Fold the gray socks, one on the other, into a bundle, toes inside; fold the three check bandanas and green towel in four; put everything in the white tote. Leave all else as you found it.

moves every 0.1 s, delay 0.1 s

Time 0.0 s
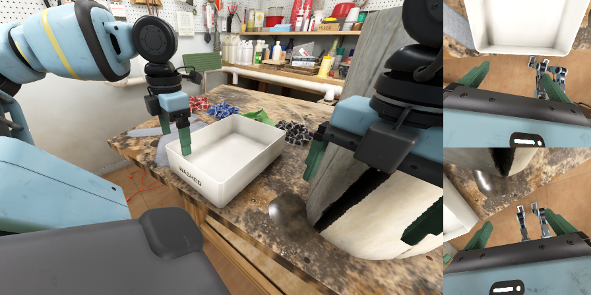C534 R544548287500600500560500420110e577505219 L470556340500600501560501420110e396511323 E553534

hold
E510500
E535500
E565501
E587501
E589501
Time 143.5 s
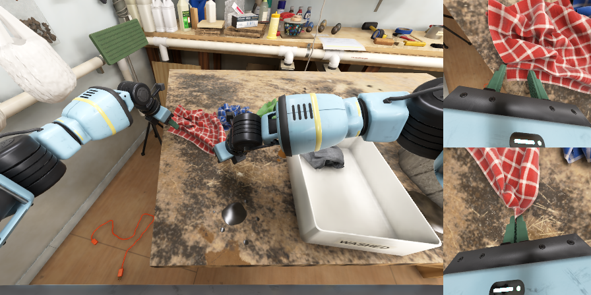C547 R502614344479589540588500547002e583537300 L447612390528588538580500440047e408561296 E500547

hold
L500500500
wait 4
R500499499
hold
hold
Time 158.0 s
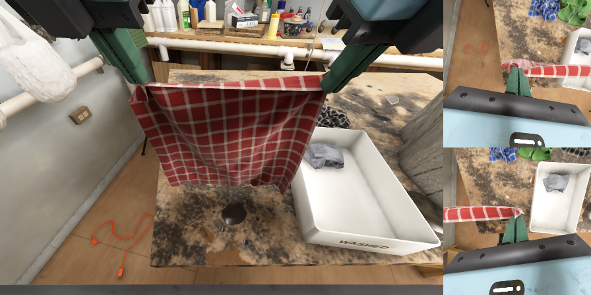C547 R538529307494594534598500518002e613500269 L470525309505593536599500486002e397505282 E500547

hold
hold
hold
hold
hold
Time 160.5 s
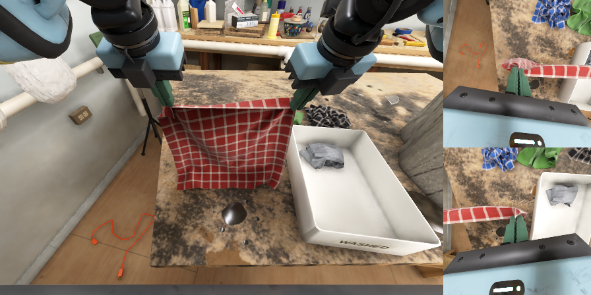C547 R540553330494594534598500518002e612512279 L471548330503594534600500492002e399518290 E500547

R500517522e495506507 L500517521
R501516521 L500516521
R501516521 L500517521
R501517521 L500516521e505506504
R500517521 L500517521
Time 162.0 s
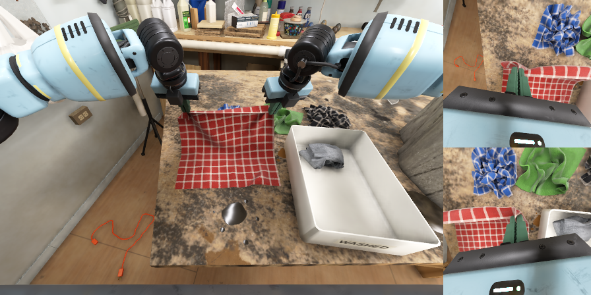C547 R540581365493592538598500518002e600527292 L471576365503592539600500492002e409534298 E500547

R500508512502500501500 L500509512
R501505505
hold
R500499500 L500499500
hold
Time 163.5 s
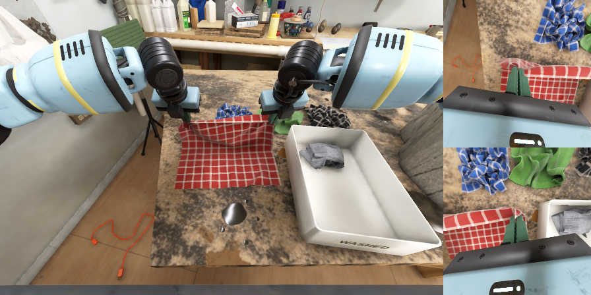C547 R540584356504592538599491510002e601525291 L472580354503591542600500492002e403534295 E500547

R501506481499503496500 L501507479
R501508481499503496500 L501509479e494499497
R500510482499502496500 L500512479
R500511482499502496500 L501513480500499500500
R500513482499503496500 L500515481
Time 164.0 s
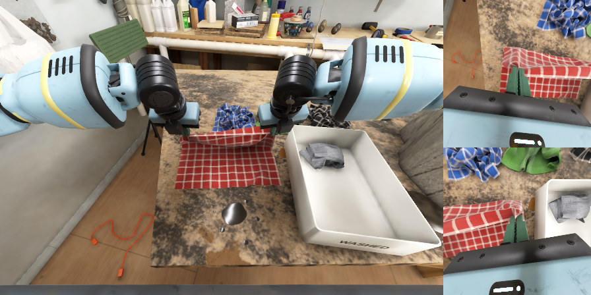C547 R540589346513592536599484506002e601525291 L472585343503591541600500494002e399536294 E500547

R501513482499503496500 L500514482
R500513483499503495500 L501513482
R500513483499503495500 L501514482499499500500
R501514484499503495500e494499503 L500515483
R501515484499503495500 L500516483500498500500
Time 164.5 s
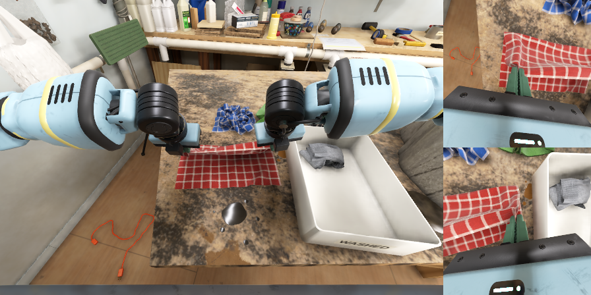C547 R541596336522591534597476501002e599526292 L473593334502591541600500495002e397540293 E500547

R500516485499503495500 L500516483
R500517485499503495500 L500517484
R501516486499503495500 L501517486499499500500
R501516487499503496500 L501518486499498500500e501507501
R501517488499503497500 L501518487500498500500e501507501
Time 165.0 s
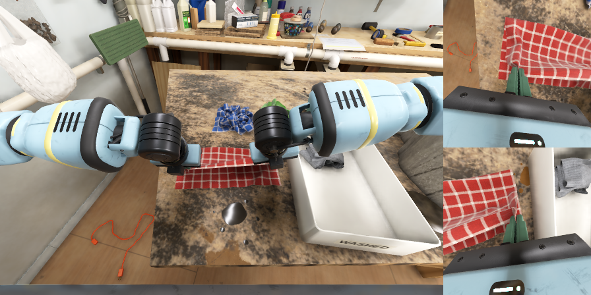C547 R541604328532589531595468496002e594528295 L473602326501591541600500498002e397544293 E500547

R501518488499502498500 L500518488e501509500
R500517489498502498500 L500519489500498500500e501511500
R500518490498502498500 L500520489e502511500
R501515493499502498500 L500517491
R501510495499501499500 L501511495500499500500
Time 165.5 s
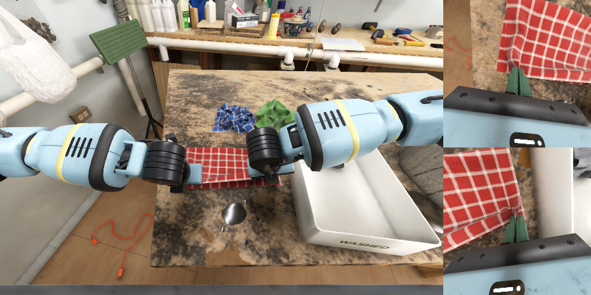C547 R541614323536589528593464494002e591533297 L473612320500591541600500500002e397550293 E500547

R501505497 L500506497
R500502499
L500500500
hold
hold
R502500501 L500502500
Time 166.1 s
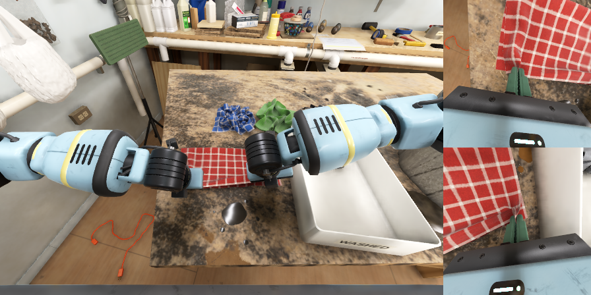C547 R541615322537589527593464494002e591534297 L473614319500591541600500501002e398551293 E500547

R502501501 L501503499
R502502502500501500500 L502504499
R502502502 L501504499
R502501501
hold
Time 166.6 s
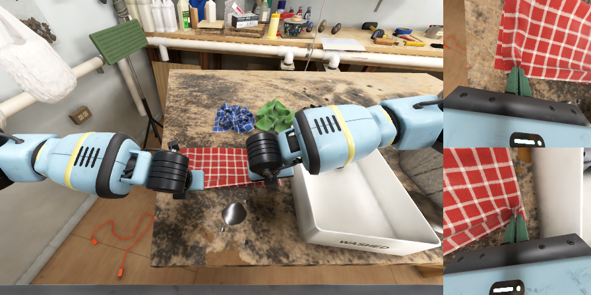C547 R542616323537589527593464493002e591535297 L474616319500591541600500501002e398552293 E500547

hold
L500500500
R500500500500500500540 L500500500500500500540
R500499499500500500540 L500499500500500501540
R500497499501500499534 L500498500499501501536
R500496499 L500498500
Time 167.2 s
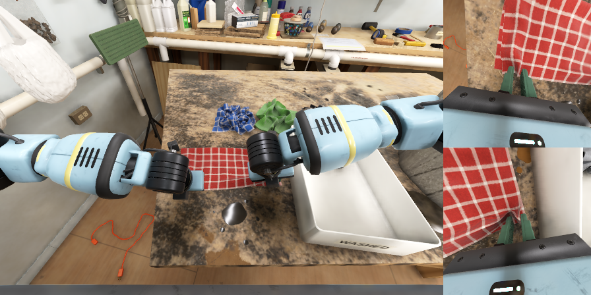C547 R542615323537589527593464493032e591534297 L474615319499591541600501501030e399552293 E500547

R500497498 L499498500
R500497498 L499498500
R500497499 L500497500
hold
hold
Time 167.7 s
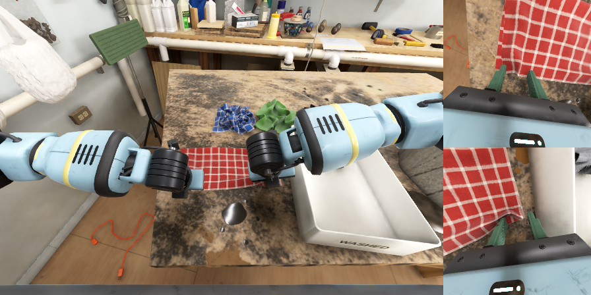C547 R542614322537589528593463493044e592534297 L474614319499592540600501500045e398551293 E500547

hold
R499490498498499503500 L498490498500501500500
R499478497496499505500 L496479497499503499500
R500469496496500507500 L493471497498505499500
R500467495495501508500 L490469498498506500500e484479492
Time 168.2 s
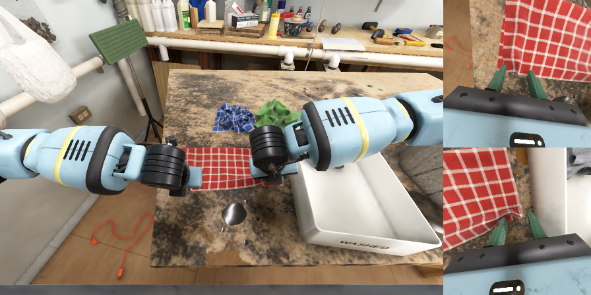C547 R542608321533591525595468495044e596530294 L472608318501592539600500497045e395547292 E500547

R501469495496502508500 L487471500498508500500e482479489
R503473495498503508500 L485475502497509501500
R505476496499504507500 L482478505497510501500
R509477496499505507500 L479479508497511501500
R512478496500506506500 L475481512497511501500
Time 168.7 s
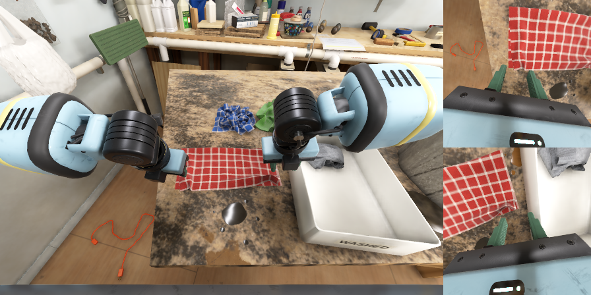C547 R543592319520596519598482491044e607524287 L464594319506594534598500481045e384539284 E500547

R515480495500506506500e522493482 L473482515497510501500
R518482496500505506500e525493479 L470484518497510501500
R521484496499505507500 L467485521497511501500
R523486496499505507500 L464489524497511501500
R525490497500505506500 L464494525497511501500
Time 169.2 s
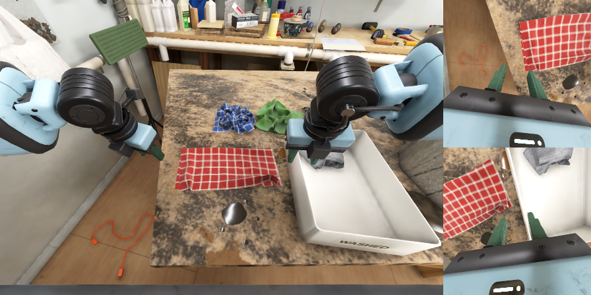C547 R553582316509598517598494481044e620523276 L448585328511596527592500461045e375537275 E500547

R521493498500505504500 L469496522498509501500
R516497498500503503500 L476498517499506501500
R509499499500502502500 L486500509500503501500
hold
L500500500
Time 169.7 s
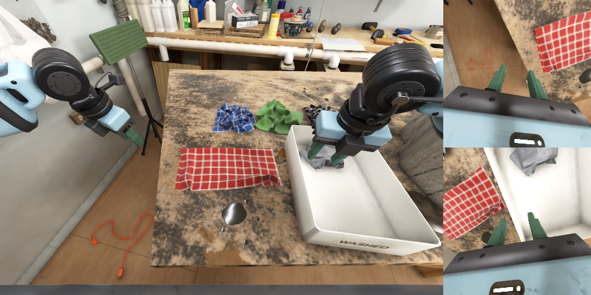C547 R561580315504599517597501475044e627525269 L436584337513597523587500451045e372537272 E500547

hold
R498500500500499500504 L501500501500500500504
R487500500501499500500 L504500504499498500500
R474501500502498500500 L508501508498496501500e510495511
R462502501502497499500 L511502512497495501500
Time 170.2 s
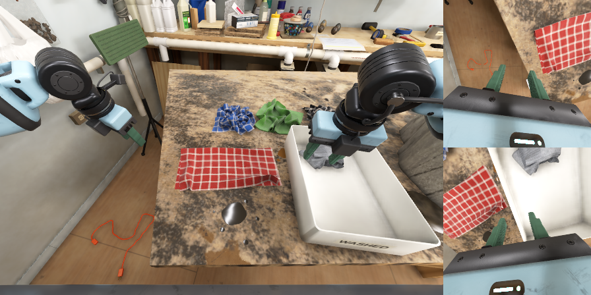C547 R556580315504598518597501477048e624524272 L437584339512597522588500453049e374537275 E500547

R455502501503497499500e467490529 L514503515497494501500
R452503501504497499500e465489528 L514504515497493501500
R454504500504497500500e463493526 L515505513497493501500
R455505500503497500500e463495524 L515506512497493501500
R456505501503496500500e462497522 L515507512497492501500
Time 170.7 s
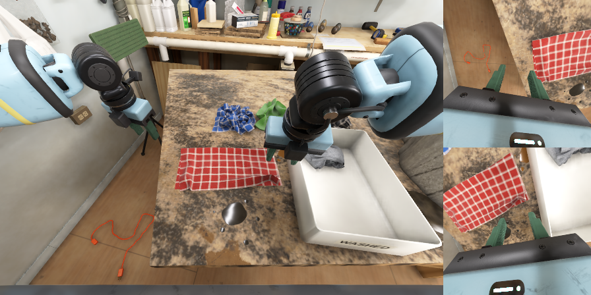C547 R531581316504597524598500482048e604519287 L445586346508598517593499464049e385536285 E500547

R458507501503496500500e461497519 L514509511496492501500
R460507501504496500500 L514510511496493501500
R462507501504496500500 L514509510497493502500
R462509501504497500500 L514510509497493502500
R463510501504497500500 L515510508497493501500
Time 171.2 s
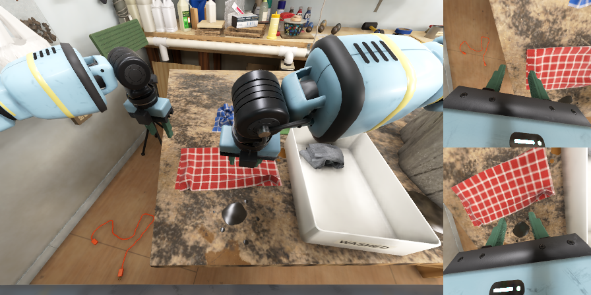C547 R510586316503595531599500489048e584519296 L453591352503599511598499478049e396537292 E500547

R465511502504496499500 L515512507497493501500
R467511501503496499500 L514512506497493501500
R468511501503497500500 L514512505497493501500
R469513502503497500500 L514513504498494501500
R470516502503497500500 L514515504498495501500
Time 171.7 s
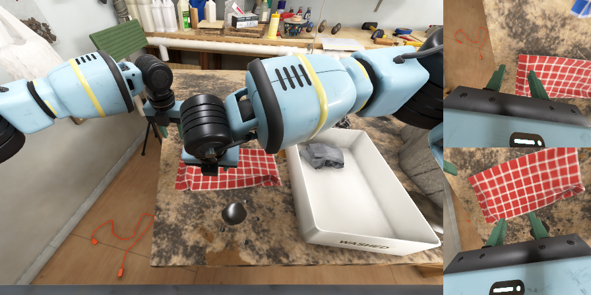C547 R491592317502593536600500495048e566523300 L461597355500600505600500491049e406541297 E500547

R472523502502497500500 L514518503498495500500e517506507
R474529503502497500500e472516502 L515521503498496500500
R475534504e473518501 L515524503498496500500
R477535505502498501500 L514525502498497500500
R482531503 L511522501498497500500
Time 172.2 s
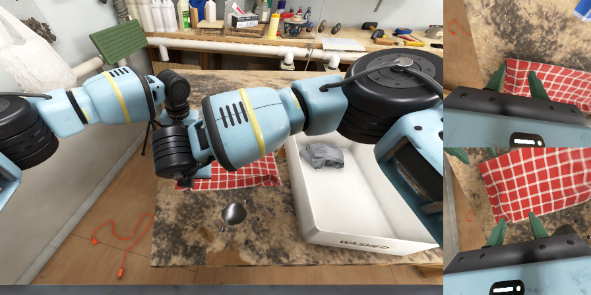C547 R477608319501592540600500499048e550532301 L469609356500600501600500498049e416546300 E500547

R488522502501498500500 L508515500
R494511501 L504507500500499500500
hold
R500500500 L500500500
hold
R500501501 L500501500
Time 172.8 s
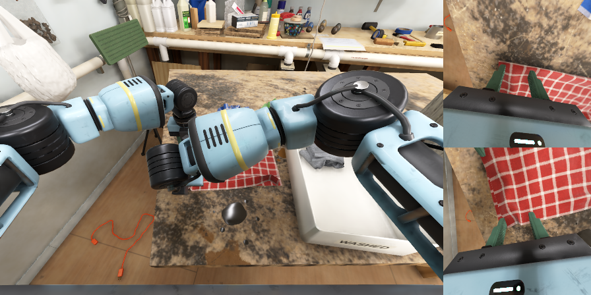C547 R474614319500591540600500501048e546536301 L471613356500600500600500500049e419548301 E500547

R500505501 L499505500
R500509501 L499509500
R499510501500501501500 L498511500
R499509502 L499510501
R500506502 L499507501
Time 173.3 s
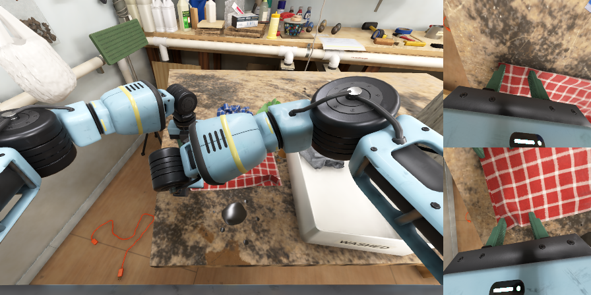C547 R474618320500591540600500500048e546539301 L470617356500600500600500500049e419551301 E500547

hold
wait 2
L500501500
L500503500500500499500
L500505499
L500500500500500500500
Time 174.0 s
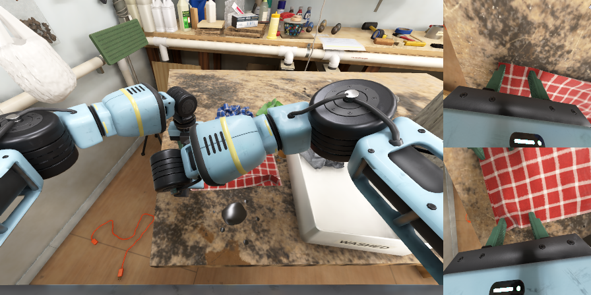C547 R474618320499591540600501500048e546539301 L470618357500600500600500500049e419551301 E500547

L500500500
hold
hold
hold
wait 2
R500502500
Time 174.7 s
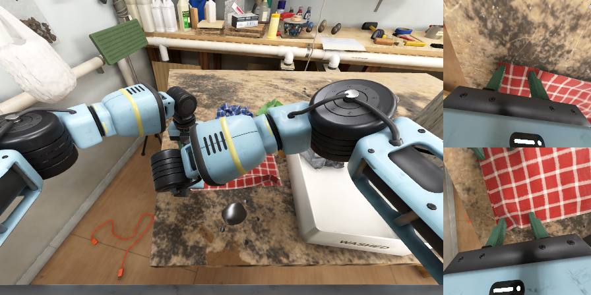C547 R474618320499591540600501500048e546539301 L470618356500600500600500500049e419551300 E500547

R500505500
R499506499
R500500500
hold
hold
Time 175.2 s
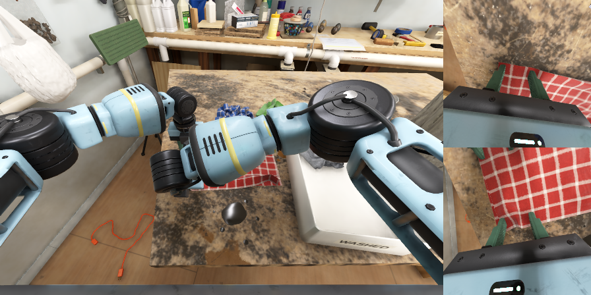C547 R474619320500591540600500500048e546540301 L470618356500600500600500500049e419551301 E500547

hold
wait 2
R500501500500500500492 L500500500500500500492
R500502500 L500502500
R500503501 L500503499500500500492
R500504501500500500492 L500505499
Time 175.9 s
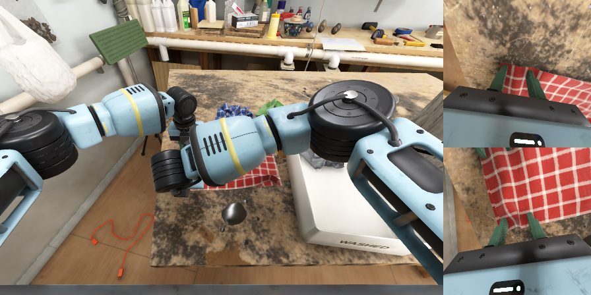C547 R474619320500591541600500500040e546540301 L470618357500600500600500500036e419551301 E500547

L500506499500500500492
R500504500500500500492
L500505500499500500492
R500505500499499500492
L500505500500500499492
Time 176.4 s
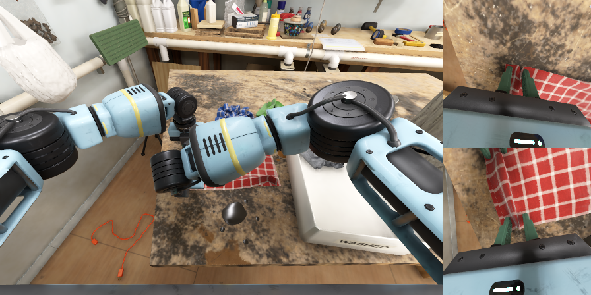C547 R474619321500591541600500500019e546540301 L470618357499600500600501501021e419552301 E500547

R500504500499500500492
L500505500500500500494
R500504500500500500496
L499505500499500500497
R500505501499500500497
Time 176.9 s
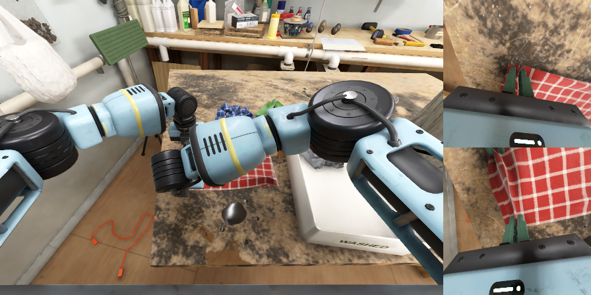C547 R474619321499591541600501501003e546540301 L470618357500600501600500501007e419551301 E500547

hold
R501504500
L500505500500500500497
hold
hold
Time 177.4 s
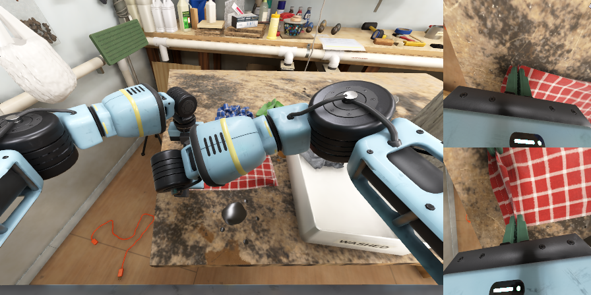C547 R474619321499591541600501500003e546540301 L470618356500600500600500501003e419552301 E500547

R500505501
L499505500499500500497
R500504500
hold
hold
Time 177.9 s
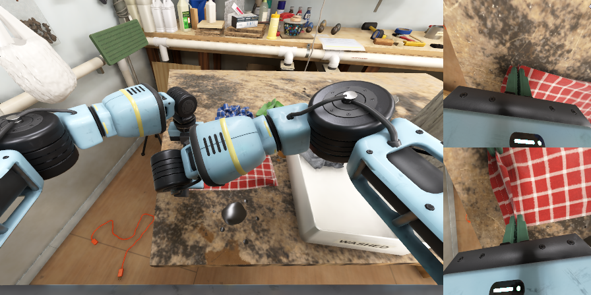C547 R474619321499591541600501500003e546540301 L470618357500600500600500501003e419552301 E500547

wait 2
R502498500 L501498500
R504491500 L503489500
R505482500 L505477501
R505476499500500499500 L506470500
R504473498 L504469499
R502473499 L502469500
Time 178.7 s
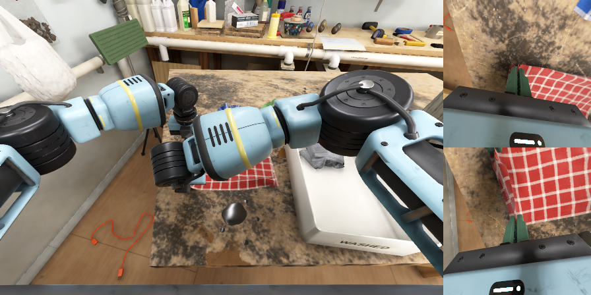C547 R476611320500591540600500501003e549534301 L472608356500600500600500501003e419546301 E500547

R501472500500500500500 L501469501e500482500
R500471500 L501469501e500481499
R500470499 L500469500
R500469499 L500469501
R500469500 L500469501
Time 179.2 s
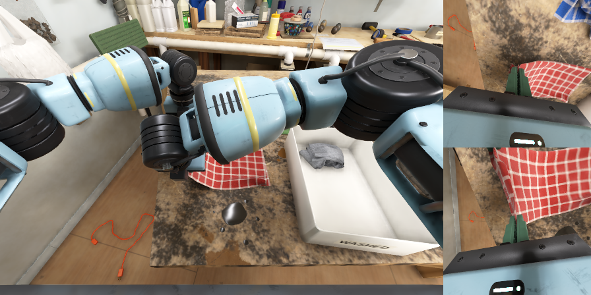C547 R476595320500591541600500501003e551525300 L473591356500600500600500501003e419537301 E500547

R500468500 L500468501
R500468499 L500469501501500500500
R500468499 L500469501
R499469499 L500469500e505483499
R499469500 L499469501e505482498
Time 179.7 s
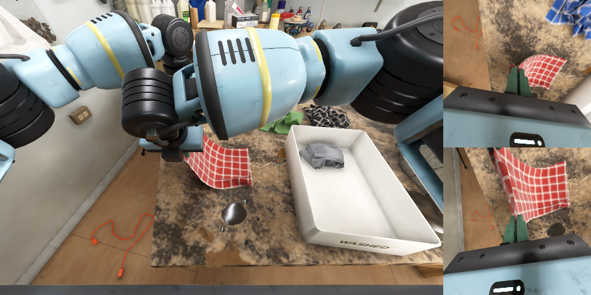C547 R476577320500591541600500501003e553516297 L473574356500600500600500501003e421529300 E500547

R498469500 L498469501e505483498
R496470500 L496470501e505483498
R494470499 L493469501
R491470499 L491469501
R490471499 L490471501
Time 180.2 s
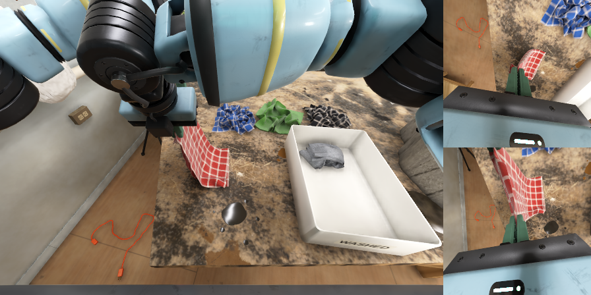C547 R474561320500591541600500501003e551509294 L471557356500600500600500500003e422520298 E500547

R488470499 L489471501
R487471499 L487470501
R486472499 L486472501
R489477499 L489477501
R492484499 L492484501
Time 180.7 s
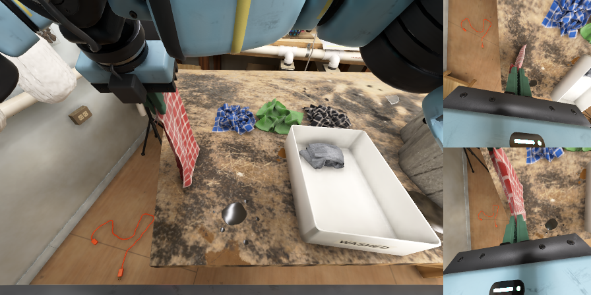C547 R468545320500591541600500501003e544503290 L464542356501600500600499500003e423514296 E500547

R496492500 L496492502
L498498502
hold
hold
hold
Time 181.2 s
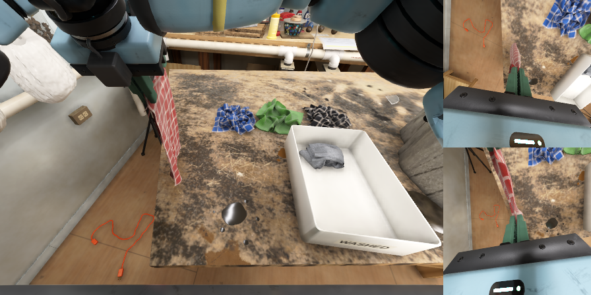C547 R466542320500591541600500501003e542502289 L463539356500600500600500500003e423513296 E500547

hold
hold
hold
hold
hold
